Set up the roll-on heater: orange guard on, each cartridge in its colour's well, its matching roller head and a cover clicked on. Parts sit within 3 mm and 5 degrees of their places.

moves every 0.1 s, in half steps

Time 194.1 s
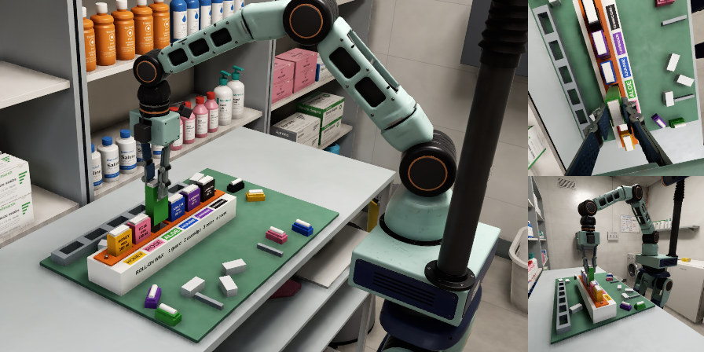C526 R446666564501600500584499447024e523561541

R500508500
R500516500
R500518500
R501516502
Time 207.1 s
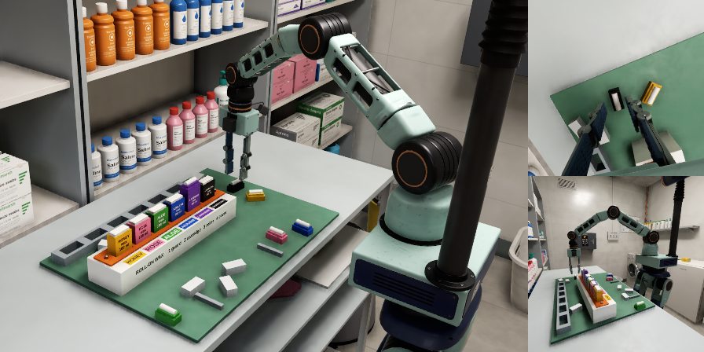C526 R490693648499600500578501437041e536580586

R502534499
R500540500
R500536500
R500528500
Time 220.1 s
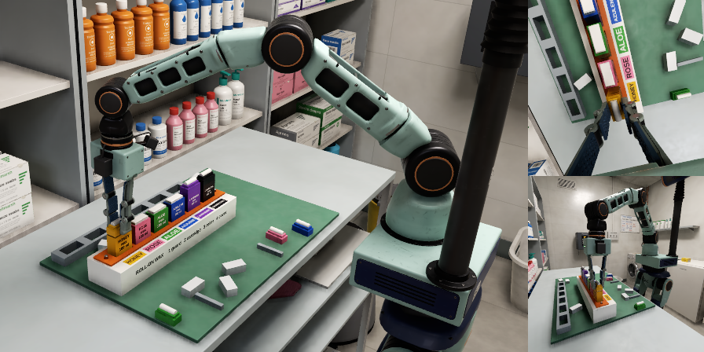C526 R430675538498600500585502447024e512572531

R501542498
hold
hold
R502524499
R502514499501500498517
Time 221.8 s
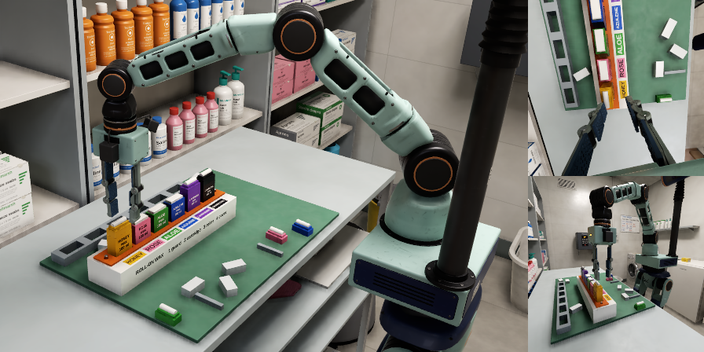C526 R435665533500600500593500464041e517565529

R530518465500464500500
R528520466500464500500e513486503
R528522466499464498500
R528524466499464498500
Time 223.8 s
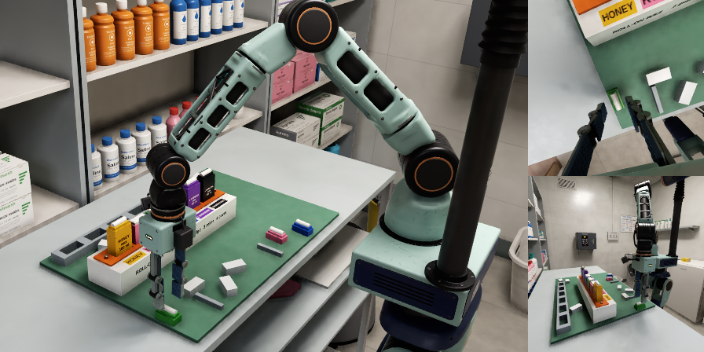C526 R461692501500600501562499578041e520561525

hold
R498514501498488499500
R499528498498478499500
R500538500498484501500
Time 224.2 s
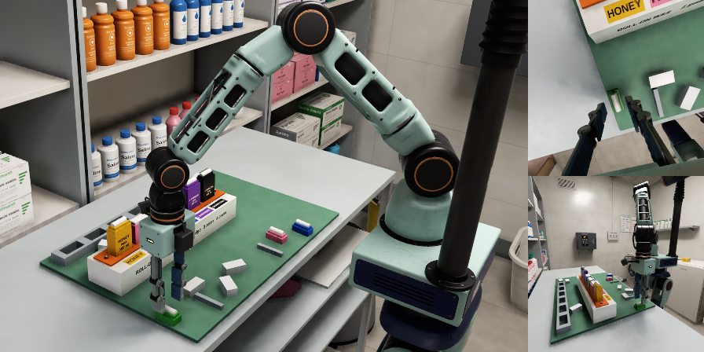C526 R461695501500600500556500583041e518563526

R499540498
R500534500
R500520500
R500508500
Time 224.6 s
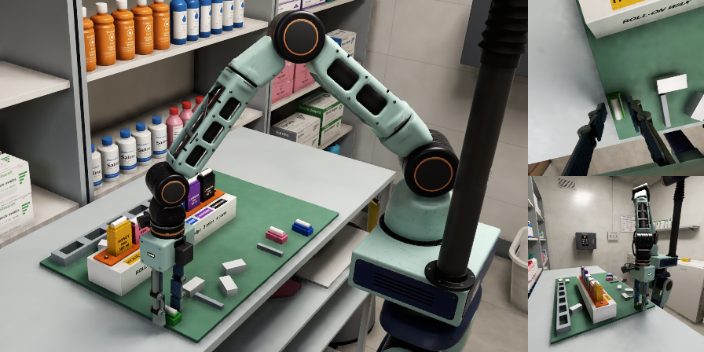C526 R461702501500600499554501584041e515567526

hold
hold
R500500500500500500460
hold
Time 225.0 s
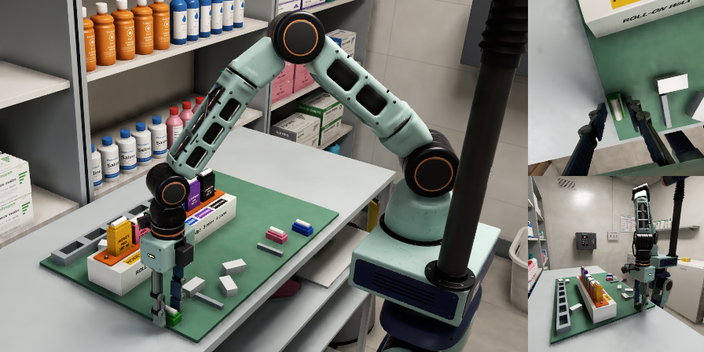C526 R461702501500600499554501584035e515567525

hold
hold
hold
hold
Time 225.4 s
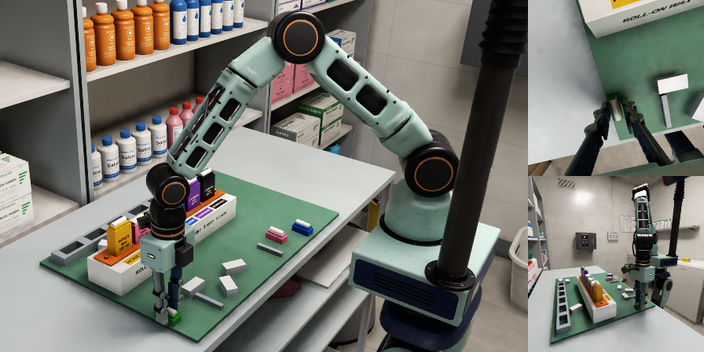C526 R461702501500600499554501584024e515567526

hold
hold
R497482513500510500500
R495464526500522500500
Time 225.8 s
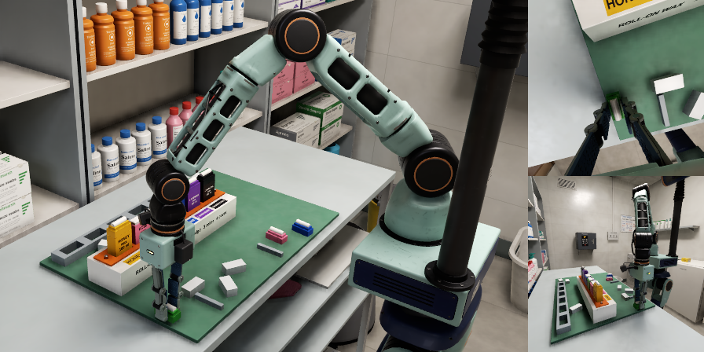C526 R461700503500600499558501581024e516566526

R493460535500530500500
R490464542501534498500
R488466547499534498500
R490468548500534500500
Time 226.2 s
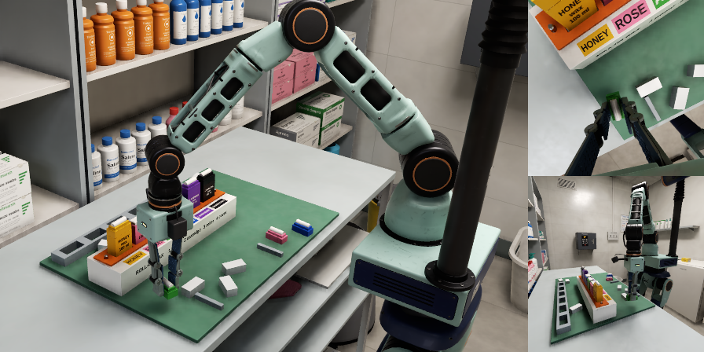C526 R459693511500600499575500567024e520562529

R489468551500536500500e515486519
R490468548500536500500e513490519
R488470549500534500500
R488470549502534499500
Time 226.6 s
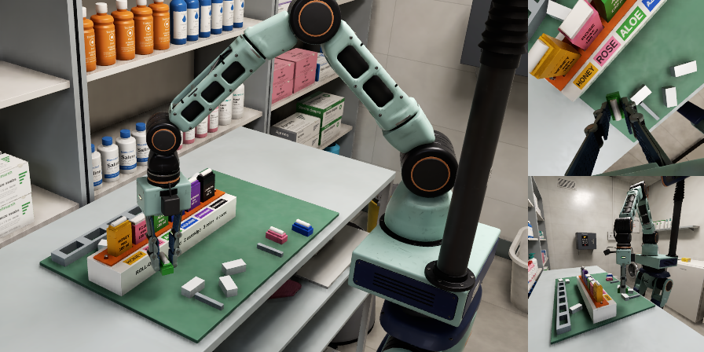C526 R456685523500600499591500541024e523559533

R489472551502536499500
R489472551500536500500
R489472551500534500500
R489472551500534500500
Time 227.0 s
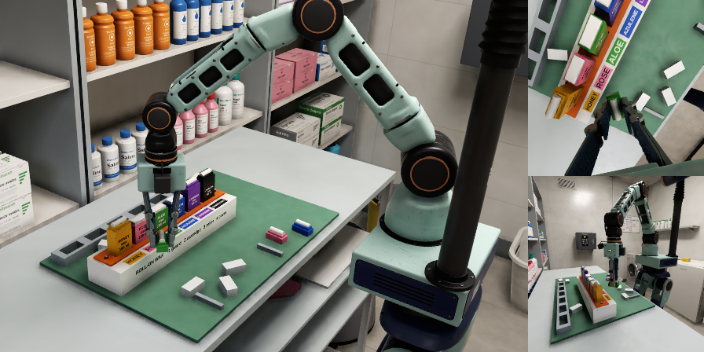C526 R454679534500600499599500515024e525558535

R489474551500536500500
R489474553502536499500
R489476553502536499500
R489478551500534500500
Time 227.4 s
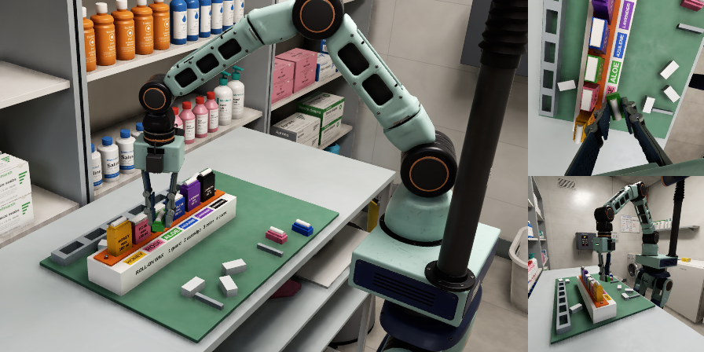C526 R451673546500600500599500488024e526558537

R487478553500534500500
R488480555500536500500
R487482553501536502500
R489486553501534502500
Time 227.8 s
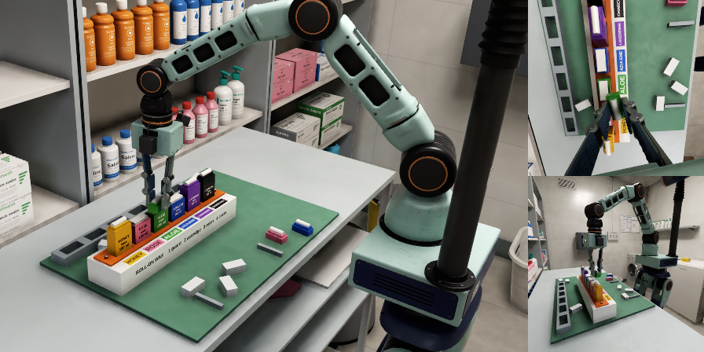C526 R448669557499600499592500462024e525559540

R490498548502532499500
R490510540500530500500
R494512522500518500500
hold
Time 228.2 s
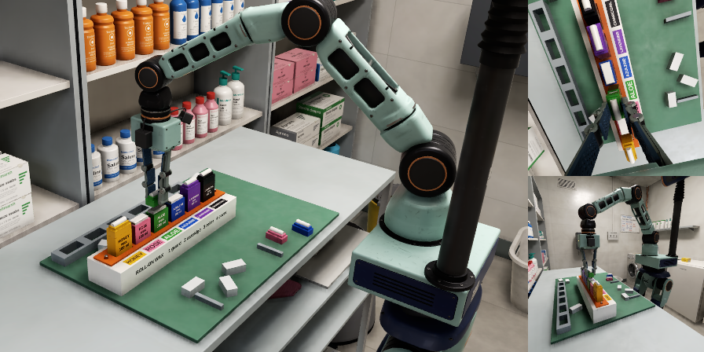C526 R447670564500600499584500446024e522562542

hold
R500498500
R500500500
R500508500
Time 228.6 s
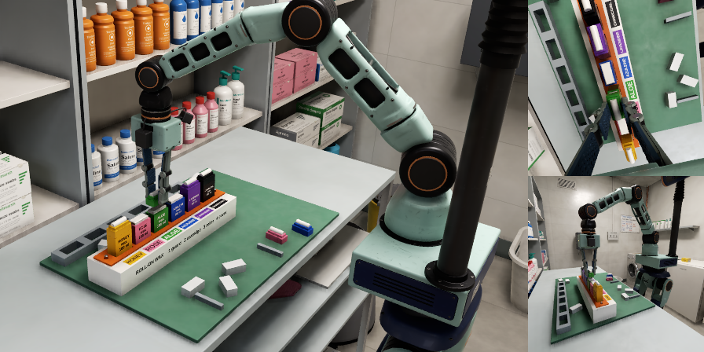C526 R447670564500600500584500446024e522562542

R499516498
R499518498
R500516500
R500520500
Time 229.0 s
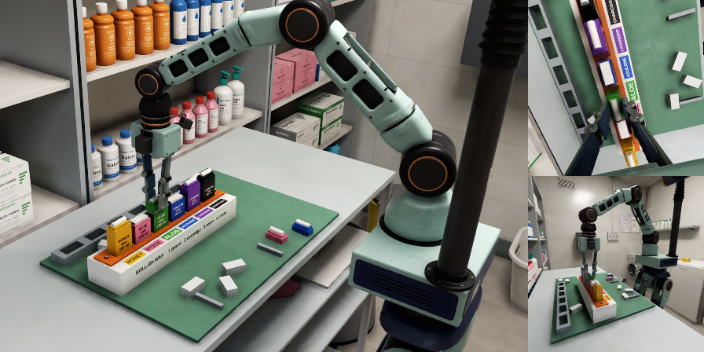C526 R447673564500600500585500447024e521563542

R500526500
R502536499500500500500
R501542498
R501538498
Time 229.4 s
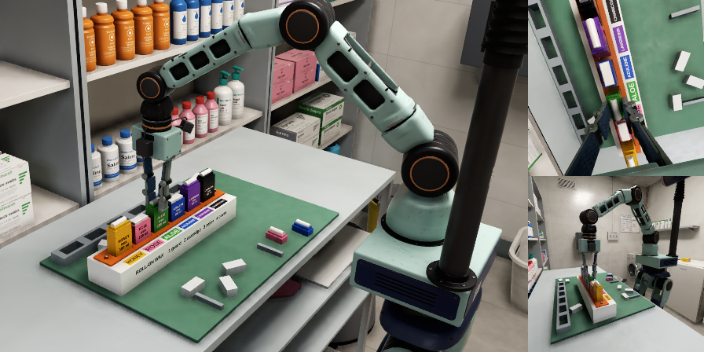C526 R447675564499600500584501446024e520564542

hold
hold
R499524498
R499514498499500498517
R501510498
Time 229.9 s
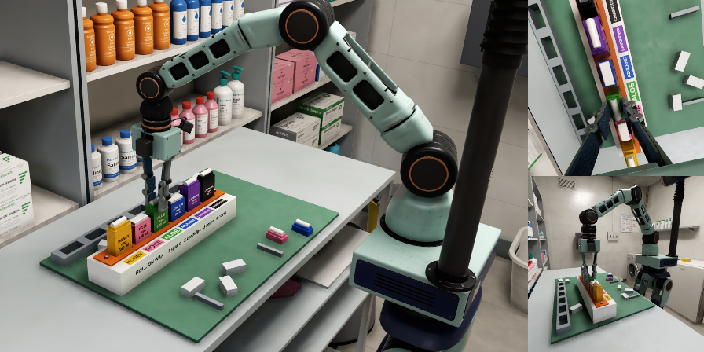C526 R446675564499600500584501446024e521564542

hold
hold
R501498502
hold
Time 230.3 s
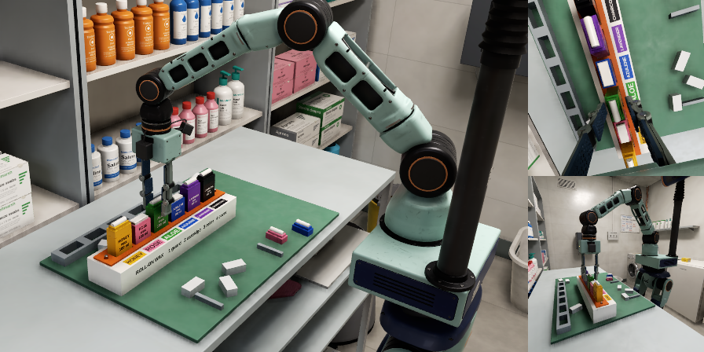C526 R447676564499600500584501447041e520564542

hold
hold
R500472500
R502448499
R511444503500492500500
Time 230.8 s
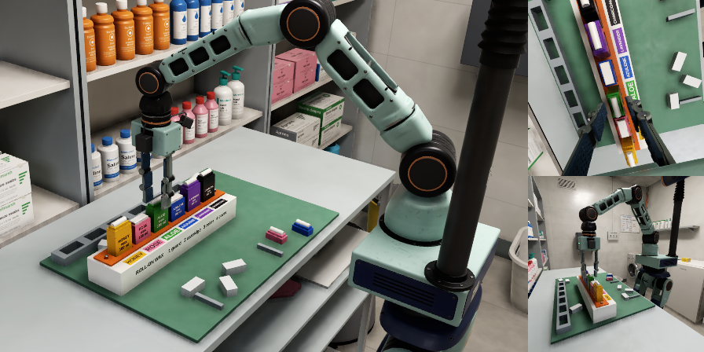C526 R447671564499600500584501446041e523562541

R524460506500484500500
R542482512500476500500
R557500514499470498500e540470518
R562510517499466498500e539474521
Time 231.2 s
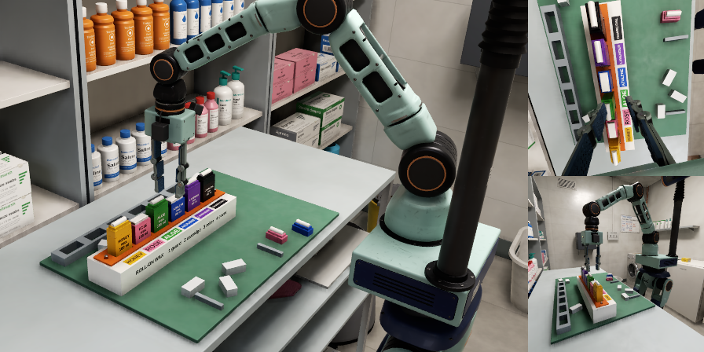C526 R456666566499600500592501462041e530555543

R560514517500464500500
R562516515500464500500
R562514515499466498500
R560516517499466498500
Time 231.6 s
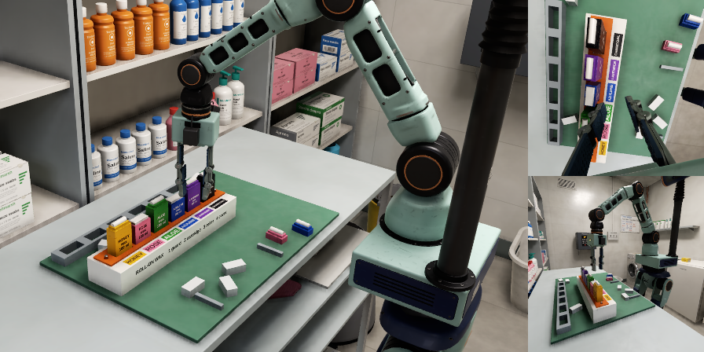C526 R469669570499600500599501488041e538550546

R560518517499464498500
R560518515500466500500
R560518515500466500500
R560520515500466500500
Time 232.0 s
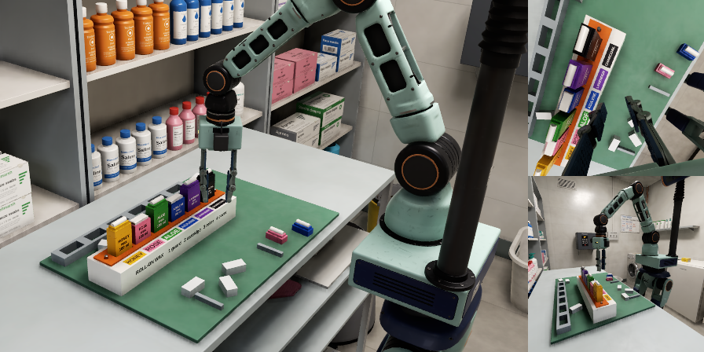C526 R482673574499600500599501515041e545547548

R560520515499466498500
R560522515501464498500
R560522515500464500500
R558524516500466500500
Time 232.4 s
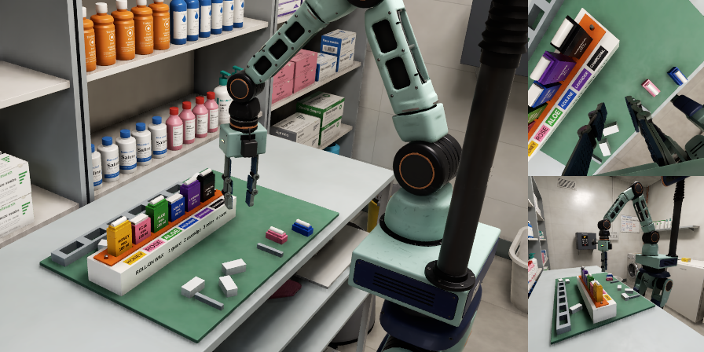C526 R495678577499600500591501541041e551545550

R558524516500466500500
R555526514499466498500
R556528516501466498500
R555532514502466499500
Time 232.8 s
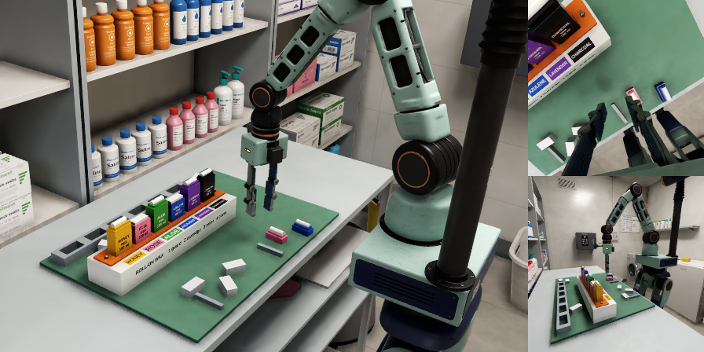C526 R508683580500600500578500563041e555544554

R551534513500466500500
R542536512500468500500
R531536508500472500500
R517524502500484500500
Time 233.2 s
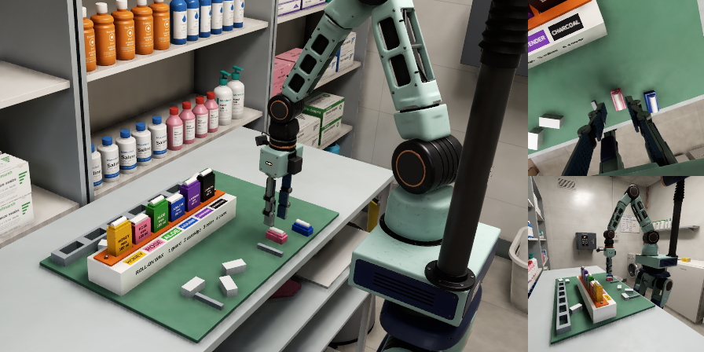C526 R517690583499600500562501578041e557546560

R504508501
hold
hold
R500518500
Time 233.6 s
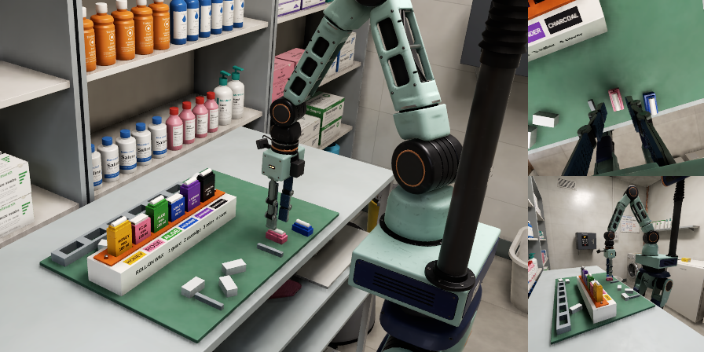C526 R518693583499600500559501581041e557547560

R500534500499500498500
R500542500
R500538500
R500528500
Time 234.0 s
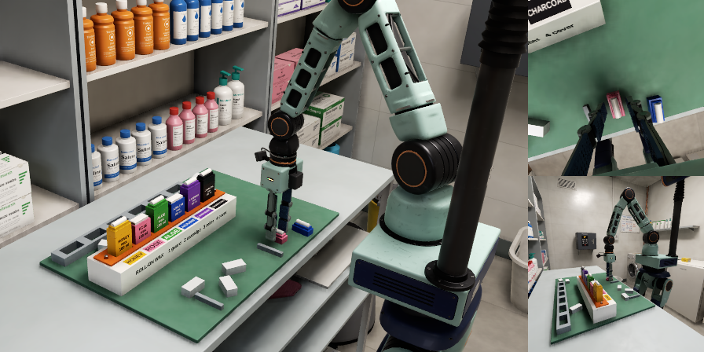C526 R518701583500600499559501581041e551551565

R500516500
R500508500
hold
hold
